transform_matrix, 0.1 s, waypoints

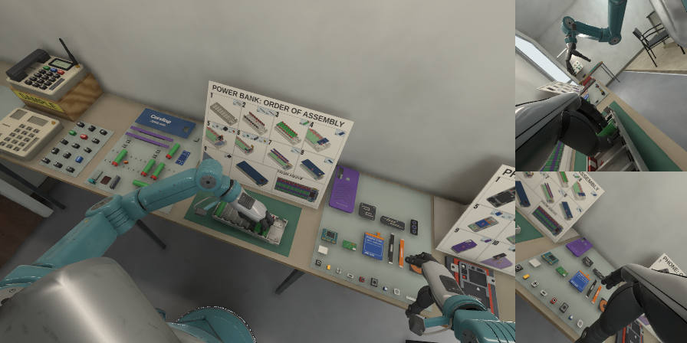R 400 -430 1007, 0 0 -100, 100 0 0, 96, tips 15 -12 123, 21 106 124, 4 106 125. L 455 -47 891, -2 -27 -96, 7 96 -27, 14, tips 16 -32 125, 21 -62 125, 4 -62 126. Base. Camera 202 -95 1620, 50 13 -86, 33 -94 5
right matrix: 0.000 1.000 0.002 0.400 1.000 0.000 0.000 -0.430 0.000 0.002 -1.000 1.007; gripper: 0.096; thumb: 0.015 -0.012 0.123; index: 0.021 0.106 0.124; middle: 0.004 0.106 0.125
left matrix: -0.997 0.071 -0.016 0.455 0.073 0.960 -0.270 -0.047 -0.004 -0.271 -0.963 0.891; gripper: 0.014; thumb: 0.016 -0.032 0.125; index: 0.021 -0.062 0.125; middle: 0.004 -0.062 0.126
base: 0.000 0.000 0.000

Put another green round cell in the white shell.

right matrix: 0.000 1.000 0.000 0.400 1.000 0.000 0.000 -0.430 0.000 0.000 -1.000 1.007
left matrix: -0.997 0.074 -0.023 0.455 0.077 0.962 -0.262 -0.048 0.003 -0.263 -0.965 0.892; gripper: 0.016; thumb: 0.016 -0.032 0.124; index: 0.021 -0.063 0.125; middle: 0.004 -0.062 0.125
